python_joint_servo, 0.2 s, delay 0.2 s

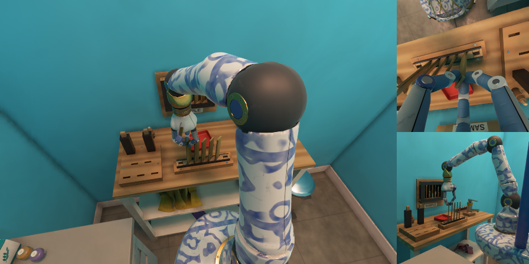R joints -4 17 14 105 -6 63 -25, 455 100 168, -6 -5 -100, 71 70 -8, 4, tips 0 -13 147, 7 5 145, -6 5 145. Torso joints 525. Base. Camera 18 137 708, 66 -12 -74, -18 -98 0
arm.servo_j([-0.061, 0.296, 0.243, 1.834, -0.109, 1.098, -0.431])
arm.gripper.move(0.004)
arm.move_thumb(0.000, -0.013, 0.147)
arm.move_index(0.007, 0.005, 0.145)
arm.move_middle(-0.006, 0.005, 0.145)
torso.move(0.525)
base.move(0.000, 0.000, 0.000)

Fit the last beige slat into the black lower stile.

arm.servo_j([-0.063, 0.303, 0.242, 1.841, -0.112, 1.084, -0.428])
arm.gripper.move(0.000)
arm.move_thumb(0.000, -0.005, 0.143)
arm.move_index(0.003, 0.002, 0.142)
arm.move_middle(-0.001, 0.001, 0.141)
